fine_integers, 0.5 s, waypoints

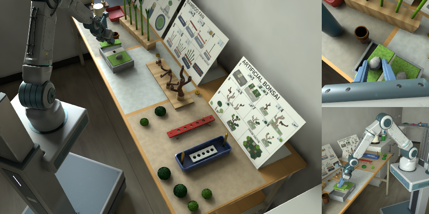R 670 9 117, 51 -7 -85, -8 -100 4, 32. Base. Camera -539 -732 1214, 60 21 -77, 34 -94 1
66969,888,11728,29667,-1002,8282,3157,0,0,0

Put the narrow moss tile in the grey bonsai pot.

68827,2209,9128,29563,201,8307,0,46,0,9
